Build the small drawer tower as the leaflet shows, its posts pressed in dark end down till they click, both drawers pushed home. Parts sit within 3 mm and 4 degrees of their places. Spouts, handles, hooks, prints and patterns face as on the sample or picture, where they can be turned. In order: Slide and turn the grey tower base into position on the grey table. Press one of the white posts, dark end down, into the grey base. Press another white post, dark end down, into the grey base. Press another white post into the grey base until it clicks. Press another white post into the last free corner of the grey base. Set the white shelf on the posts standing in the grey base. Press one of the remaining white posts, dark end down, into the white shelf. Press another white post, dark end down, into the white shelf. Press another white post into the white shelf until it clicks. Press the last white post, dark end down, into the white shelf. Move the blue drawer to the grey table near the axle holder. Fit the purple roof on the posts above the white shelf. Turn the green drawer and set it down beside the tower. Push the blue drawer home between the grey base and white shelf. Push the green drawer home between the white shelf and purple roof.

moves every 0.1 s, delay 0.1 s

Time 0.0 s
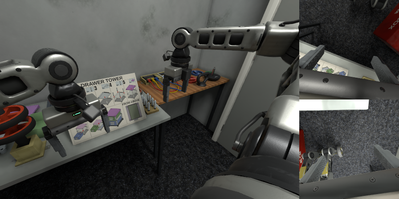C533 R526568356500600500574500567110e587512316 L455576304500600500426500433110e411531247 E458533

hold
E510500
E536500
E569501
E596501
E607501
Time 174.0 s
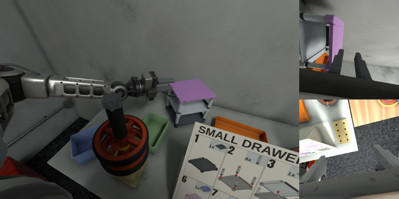C540 R641547235500600500592500460110e612507170 L524569352594510532514402488026e407544310 E524540

L513494492517512522500e509488506
L518497496519514525500e518491512
L521500500521516527500
L522502503522518529500
L520503506522518529500
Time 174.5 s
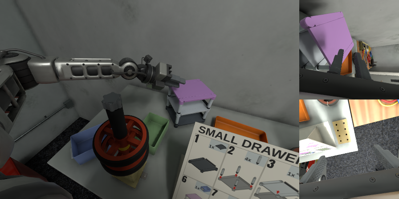C540 R641547235500600500592500460110e612507170 L533568349589543518545427449026e414538315 E524540

L519505509521518528500
L519507512521519528500
L521510516520518527500
L521512519518515524500
L516510516514511518500
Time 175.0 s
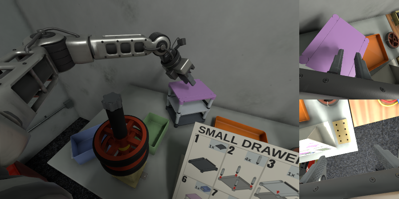C540 R641547235500600500592500460110e612507170 L544571356563577515546479414026e438529323 E524540

L510506510510508512500
L506505506507505508500
L504507504504503506500
L502511502e508500500
L501515501e502503500
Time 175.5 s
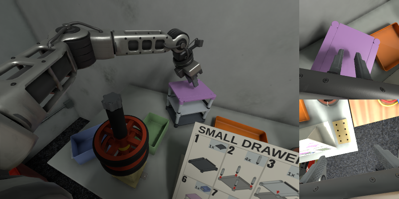C540 R641547235500600500592500460110e612507170 L548575360549585519538499407026e453526324 E524540

L500514500
L500511500500500500500
L500509500
L500511500
hold
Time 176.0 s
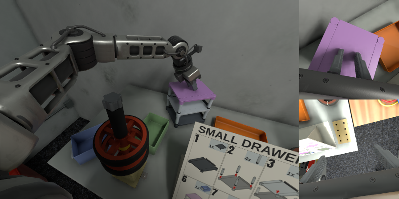C540 R641547235500600500592500460110e612507171 L549579361550584520538500407026e454527324 E524540

hold
L499505500499502501500
L499497499499503502504
L498487499499504502500
L496477498500505501500
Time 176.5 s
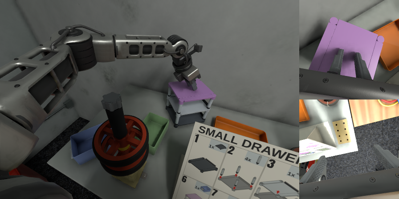C540 R641547235500600500592500460110e612507170 L548578360549585518535500406031e454527324 E524540

L488482495500506501500
L479491490500507501500
L466497485500511502500
L456499480500516503500
L454505478500520504500
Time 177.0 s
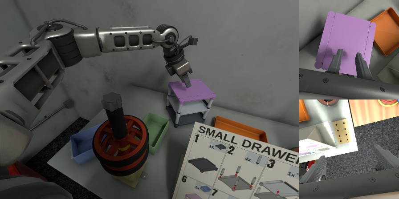C540 R641547235500600500592500460110e612507170 L537572355549586511520501402030e445525324 E524540

L456514478500523505500
L461534480500528506500
L466550482500531507500e484521497
L474555486500528506500e494519499
L482549490500523505500
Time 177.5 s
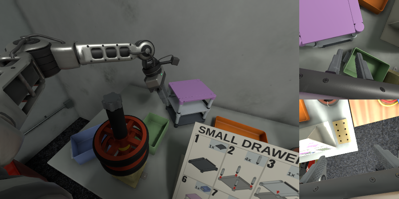C540 R641547235500600500592500460110e612507170 L516588344540591490473501404030e428532321 E524540

L489536494500516503500
L494522496500509502500
L497510499501504501500
hold
hold
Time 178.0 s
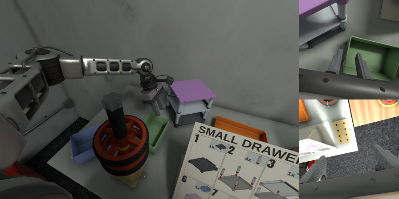C540 R641547235500600500592500460110e612507170 L512602342533593482453500412030e429538321 E524540

hold
hold
hold
L501499500
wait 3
L500506501
L500513502499501501500
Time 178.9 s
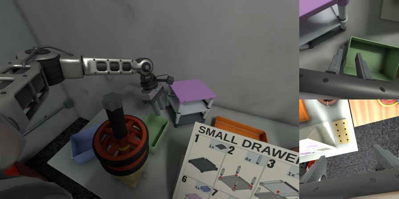C540 R641547235500600500592500460110e612507170 L512601342534593483453500412030e429538321 E524540

L499519501
L500520500
L500518500
L500514500
L499508500
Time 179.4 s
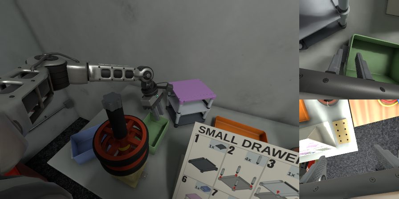C540 R641547235500600500592500460110e612507170 L512611342532593481452499412030e431542322 E524540

L499503500
hold
L500500500500500500470
hold
hold
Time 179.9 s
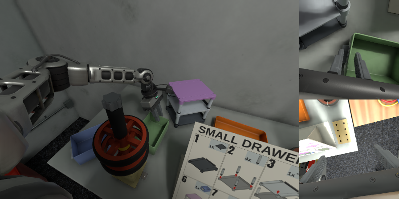C540 R641547235500600500592500460110e612507170 L512612342533593481452499412010e431543322 E524540

hold
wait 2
L500495500
L500489500
L500486500
L500487500
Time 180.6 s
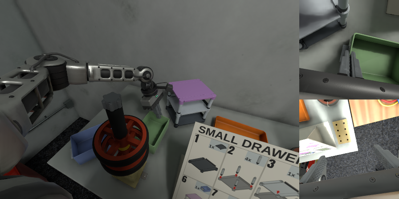C540 R641547235500600500592500460110e612507170 L512609342533593482452499412002e431542322 E524540

L500492500
hold
hold
L498500501500496500500
L494500502500492500500
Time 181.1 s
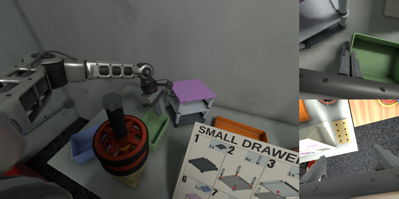C540 R641547235500600500592500460110e612507170 L512606342533593482453499412002e430540322 E524540

L489500504500486500500
L485500506500481500500
L482500508500476500500
L480499510500472500500
L479499511500470500500e479492491
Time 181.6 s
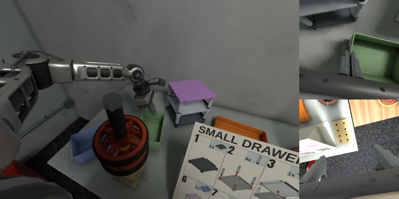C540 R641547235500600500592500460110e612507170 L504607345537593494485500401002e422539319 E524540

L479500512499470500500
L480500512499470500500
L481500512500470500500
L481500513500470500500
L481500514500470500500
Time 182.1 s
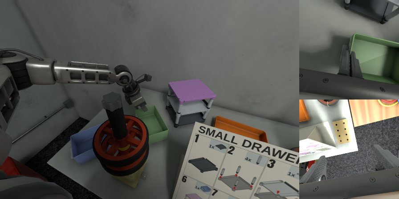C540 R641547235500600500592500460110e612507170 L494607352535593515540500408002e412537314 E524540

L481500515500470500500
L482500515500469500500
L482500515499469500500
L483500516499470500500e501498501
L483500517500470500500e505498503
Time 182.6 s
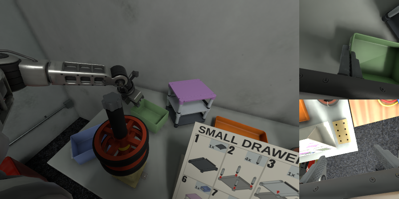C540 R641547235500600500592500460110e612507170 L483607360521593531583500444002e409537312 E524540

L483499517500470500500e505499503
L483500517500470500500e506498504
L484500518500470500500
L485500519500470500500
L486500518500470499500
